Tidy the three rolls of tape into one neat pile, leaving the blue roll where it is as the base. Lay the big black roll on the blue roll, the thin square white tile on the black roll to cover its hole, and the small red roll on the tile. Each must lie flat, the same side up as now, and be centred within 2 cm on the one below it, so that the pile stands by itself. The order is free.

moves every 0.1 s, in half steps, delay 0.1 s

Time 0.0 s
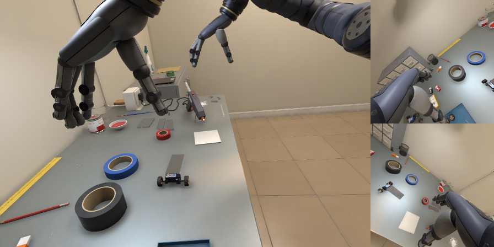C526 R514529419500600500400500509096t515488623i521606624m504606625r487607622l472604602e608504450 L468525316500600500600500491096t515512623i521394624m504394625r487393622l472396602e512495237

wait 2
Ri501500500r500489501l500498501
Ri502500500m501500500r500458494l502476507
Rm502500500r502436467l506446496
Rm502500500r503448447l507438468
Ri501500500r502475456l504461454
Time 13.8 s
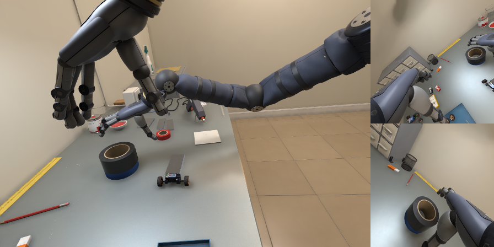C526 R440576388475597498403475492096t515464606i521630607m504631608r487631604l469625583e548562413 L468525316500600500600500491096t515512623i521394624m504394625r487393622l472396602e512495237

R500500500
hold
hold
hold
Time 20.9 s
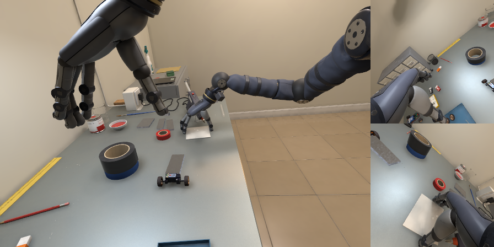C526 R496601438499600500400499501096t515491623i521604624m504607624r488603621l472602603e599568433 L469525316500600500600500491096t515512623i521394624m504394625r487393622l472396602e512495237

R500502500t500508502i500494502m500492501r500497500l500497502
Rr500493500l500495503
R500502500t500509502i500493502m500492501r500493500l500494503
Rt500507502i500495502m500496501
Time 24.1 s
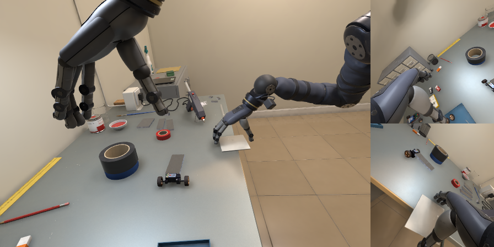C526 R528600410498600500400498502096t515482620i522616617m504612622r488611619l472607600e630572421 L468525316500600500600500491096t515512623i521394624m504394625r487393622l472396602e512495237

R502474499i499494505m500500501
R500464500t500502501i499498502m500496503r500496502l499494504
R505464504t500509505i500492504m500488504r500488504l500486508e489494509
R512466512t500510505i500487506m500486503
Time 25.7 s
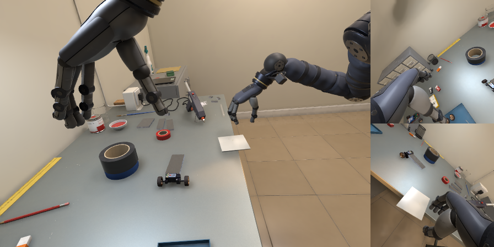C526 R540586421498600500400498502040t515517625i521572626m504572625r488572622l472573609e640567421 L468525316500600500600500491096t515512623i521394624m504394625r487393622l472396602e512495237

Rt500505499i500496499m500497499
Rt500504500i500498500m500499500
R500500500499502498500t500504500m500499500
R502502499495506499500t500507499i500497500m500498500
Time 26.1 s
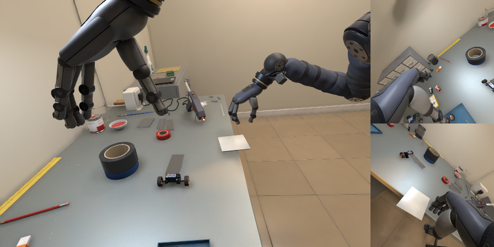C526 R541586421498600500400498502032t515522624i521569625m504569625r488570622l472572609e640567421 L468525316500600500600500491096t515512623i521394624m504394625r487393622l472396602e512495237

R503504501487512498500t500501500i500499500m499500500
R505508501476522496500t500501500i500501500m500501500e501504495
R508510502467530492500i500502500e502502496
R511512503459538490500e503506493
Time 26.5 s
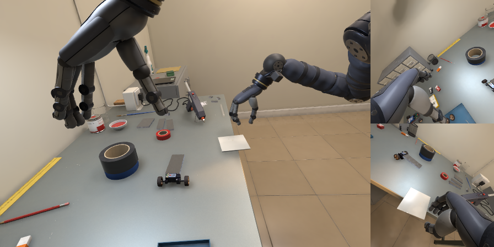C526 R541588421500599487401502514030t515524624i521569625m504569625r488570622l472572609e639567420 L468525316500600500600500491096t515512623i521394624m504394625r487393622l472396602e512495237

R510512505451548488500e501508490
R510510505442554486500e501510490
R510508505437560485500e502510487
R511506507433564482500e502510487
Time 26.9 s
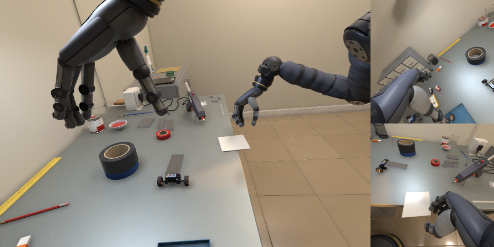C526 R544590420497586449414524544030t515524624i521569625m504569625r488570622l472572609e640569418 L468525316500600500600500491096t515512623i521394624m504394625r487393622l472396602e512495237

R512502512431564479500e502510487
R511502514429564476500e500510488
R510500517429564476500e499510487
R510500517431562474500e501510486
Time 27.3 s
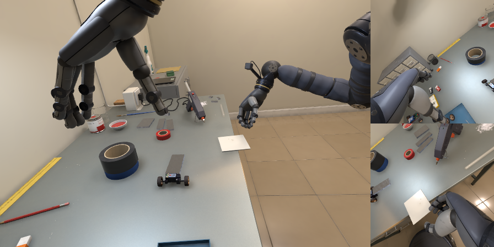C526 R545589422476552418447564556030t515524624i521569625m504569625r488570622l472572609e640571415 L468525316500600500600500491096t515512623i521394624m504394625r487393622l472396602e512495237

R511498519432556473500
R513498520438550475500
R511500519443544476500
R510500517450538479500
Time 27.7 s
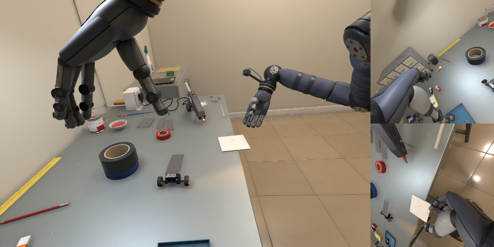C526 R547587427444514418485595527030t515524624i521569625m504569625r488570622l472572609e641574412 L468525316500600500600500491096t515512623i521394624m504394625r487393622l472396602e512495237

R509500515456532482500
R509500511466524486500e498508492
R507500507478514490500
R503500505488508496500
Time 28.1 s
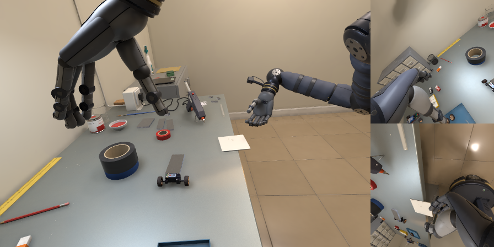C526 R548587429431502427498600504030t515524624i521569625m504569625r488570622l472572609e641575410 L469525316500600500600500491096t515512623i521394624m504394625r487393622l472396602e512495237

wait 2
R500500500500500500500
hold
R500502500
R498514497
R497532495
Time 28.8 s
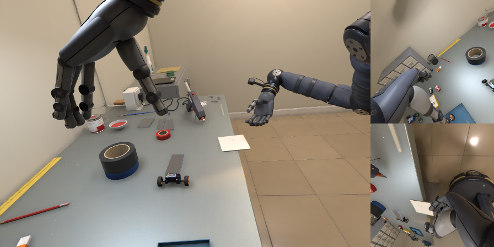C526 R548587430429500429500600500030t515524624i521569625m504569625r488570622l472572609e641575410 L468525316500600500600500491096t515512623i521394624m504394625r487393622l472396602e512495237

R493548493
R492558491
R487556487
R483546484
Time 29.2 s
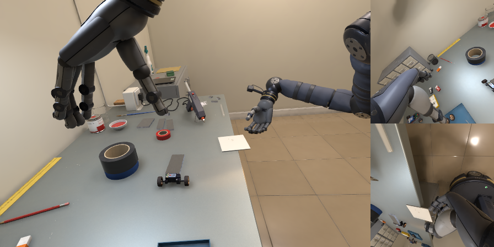C526 R547598428430500429500600500030t515524624i521569625m504569625r488570622l472572609e639578406 L468525316500600500600500491096t515512623i521394624m504394625r487393622l472396602e512495237

R478526479
R474510473t500504500i500496500m500496500r500495500l500495500
R473502472m500495500
R474498473t500504500i500495500m500495500r500494500l500495500
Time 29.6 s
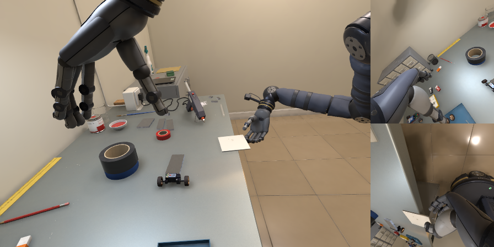C526 R542603424430500429500600500029t515525624i521569625m504569625r488569622l472571609e638580405 L468525316500600500600500491096t515512623i521394624m504394625r487393622l472396602e512495237

R480498479t500504500i500495500m500495500r500496500l500495500
R488500488i500496500
R494500494t500501500i500499500m499500500
Rt500508498i500496499m500498499
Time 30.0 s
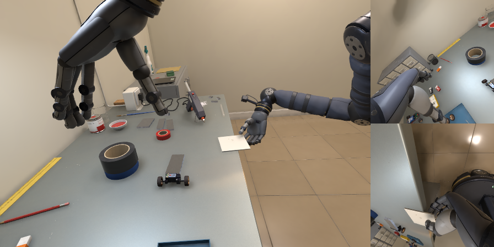C526 R538603419429500429500600500017t515530624i521562625m504562625r488562622l472564609e636582404 L468525316500600500600500491096t515512623i521394624m504394625r487393622l472396602e512495237

Rt500502500i500499500m500499500
Rt500506498i500496499m500497499r500495500l501495500
Rt500499501i500499500m500498500r500496500l501497500
Rt500502501i500496500m500496500r500494500l500495500
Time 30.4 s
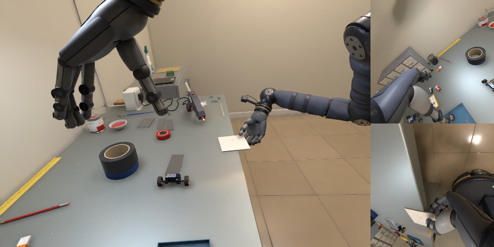C526 R538603419429500429500600500011t515534623i521560625m504561625r488561622l472563609e636582404 L468525316500600500600500491096t515512623i521394624m504394625r487393622l472396602e512495237

Rm500496501r500494500l500496500
Rt500503501i500497501m500496501r500494500l500496500
Rt500504500i500496500m500495500r500495500l500495500
Rt500505500i500495500m500494500
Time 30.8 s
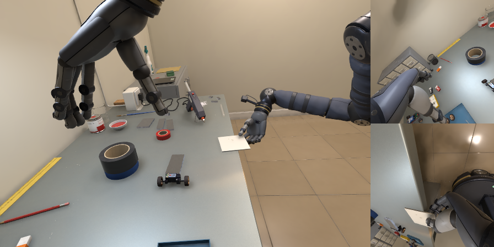C526 R538603419429500429500600500006t515536625i521557625m504557626r488554622l472557609e636582404 L468525316500600500600500491096t515512623i521394624m504394625r487393622l472396602e512495237

Rt500506500i500494500
Rt500509497i500496498m500498498r500497499l500497500
Rt502522491i499490495m501495496
Rt504533482i498484491m501491494
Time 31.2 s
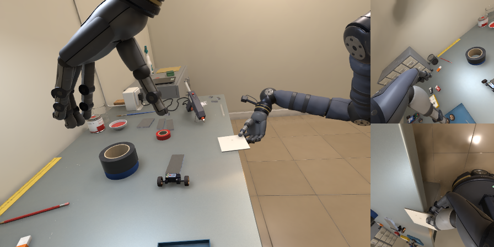C526 R538603419429500429500600500000t515538625i521554626m504554627r488551622l472553609e636582404 L468525316500600500600500491096t515512623i521394624m504394625r487393622l472396602e512495237

Rt504533482i498482491m501490494r501496498
Ri500480491m500488494r501495497l501499500
Ri501480491
Rm501489495
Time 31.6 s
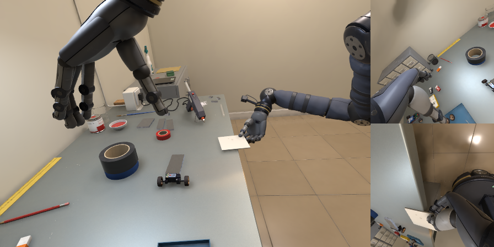C526 R538603419429500429500600500000t515541624i520554625m503554625r488549621l472551609e636582404 L468525316500600500600500491096t515512623i521394624m504394625r487393622l472396602e512495237

Rr501497498
hold
R500498500
R500482500
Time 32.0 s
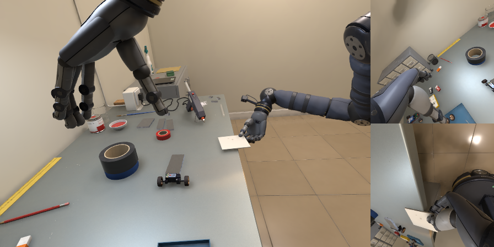C526 R538603419429500429500600500000t515541624i520554625m504554625r488549621l473550609e636582404 L469525316500600500600500491096t515512623i521394624m504394625r487393622l472396602e512495237

R500462500
R497444499t503531484r500498499
R491434496
R471440492500502500500
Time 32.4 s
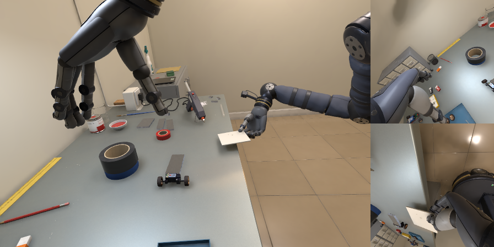C526 R537596419429500429500600500000t516542624i520555626m505553625r488548620l473550609e637580406 L468525316500600500600500491096t515512623i521394624m504394625r487393622l472396602e512495237

R449450486500504500500
R426462482498508501500
R408474476498512501500e437516520
R401482472500512500500e429518518
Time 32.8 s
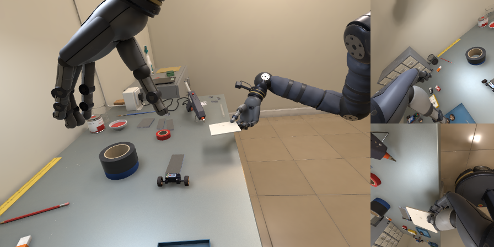C526 R527584417427500432500600500000t516541624i520555626m505553625r488548620l473550609e630580412 L469525316500600500600500491096t515512623i521394624m504394625r487393622l472396602e512495237

R399486473500512500500
R397488474500512500500
R397488474500512500500i500479490r500499500
R396488472500514500500
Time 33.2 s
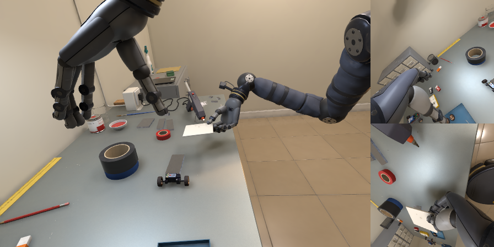C526 R505581411421500438500600500000t516541624i520555626m505553625r488548620l473550609e614583416 L468525316500600500600500491096t515512623i521394624m504394625r487393622l472396602e512495237

R396490472500514500500
R396490472500512500500
R397490474500512500500
R399488473500512500500
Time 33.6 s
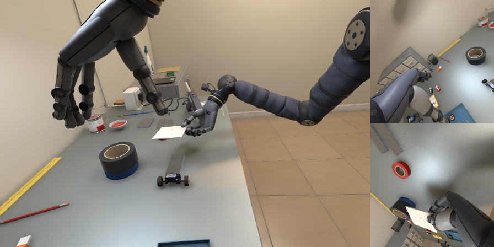C526 R482579405416500446500600500000t516541624i520555626m505553625r488548621l473550609e595584416 L468525316500600500600500491096t515512623i521394624m504394625r487393622l472396602e512495237

R398488471501512502500
R398490471500514500500
R403492472500514500500
R421498478500510500500
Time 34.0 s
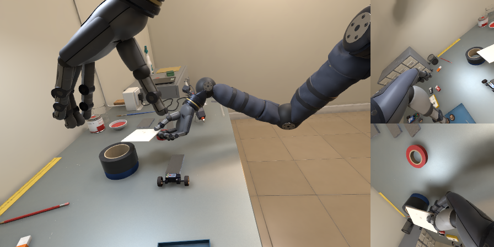C526 R460576399411500453500600500000t516541624i520555626m505553625r488548621l473550609e575583411 L468525316500600500600500491096t515512623i521394624m504394625r487393622l472396602e512495237

R441502484500506500500
R466506490500504500500
R482510494
Rt502530484m500489494
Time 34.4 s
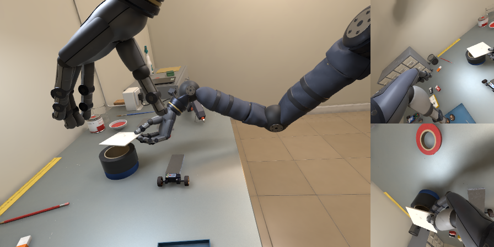C526 R446576395409500458500600500000t516541624i520555626m505553625r488548621l473550609e563580406 L468525316500600500600500491096t515512623i521394624m504394625r487393622l472396602e512495237

hold
hold
R500504500505500501500
R499508498510500501500
